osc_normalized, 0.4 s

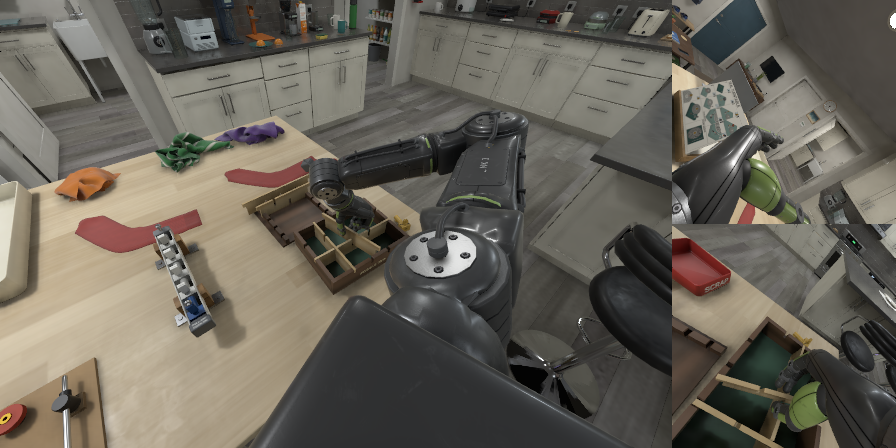R 287 -477 79, 7 13 -99, -39 -91 -14, 18, tips 15 30 124, 24 63 125, 7 63 125, -10 40 65, -22 40 58. L 506 139 530, 73 -67 8, -68 -74 2, 96, tips 15 12 123, 21 -106 124, 4 -106 125, -13 -107 122, -28 -104 102. Base. Head -57 46. Camera 66 -69 586, 37 -58 -72, -84 -54 0

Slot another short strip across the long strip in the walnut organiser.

[-0.079, 0.024, 0.023, -0.158, 0.071, 0.220, 0.63, 0.000, 0.000, 0.000, 0.000, 0.000, 0.000, 0.000, 0.000, 0.000, 0.000, 0.000, 0.000, 0.005, -0.001, 0.007, 0.000, 0.000, 0.000, 0.000, 0.000, 0.000, -1.00, 0.000, 0.000, 0.000, 0.000, 0.000, 0.000, 0.000, 0.000, 0.000, 0.000, 0.000, 0.000, 0.000, 0.000, 0.000, 0.000, 0.000, 0.000, 0.000, 0.000]
